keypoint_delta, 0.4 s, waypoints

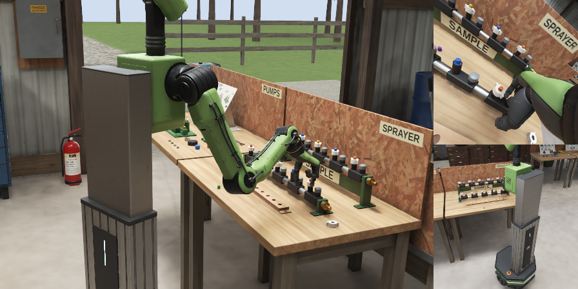R 350 635 1789, 0 100 0, 93 0 36, 32, tips 15 12 124, 18 76 126, 6 44 74, -10 41 66. Base. Camera 743, 0 27 96, 100 -2 0

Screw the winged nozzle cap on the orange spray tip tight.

R510474468502500510498500493t500504500i497502499m500500500r500500499 B500500500
